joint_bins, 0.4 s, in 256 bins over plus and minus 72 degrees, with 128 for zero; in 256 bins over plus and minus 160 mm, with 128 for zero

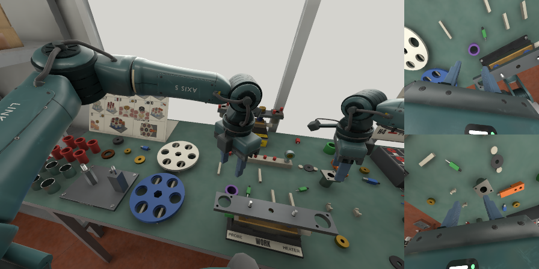R joints 101 46 -107 85 -88 91 -36, 515 -311 111, -4 -19 -98, 96 -28 1, 53. L joints 107 15 -102 96 -74 81 34, 425 5 151, 0 -1 -100, -69 -72 0, 48. Torso joints 400. Base. Camera 114 19 482, 78 17 -60, 22 -98 0

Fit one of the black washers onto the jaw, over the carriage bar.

121 104 124 97 119 118 82 123 129 143 122 125 128 128 158 110 129 128 128 128
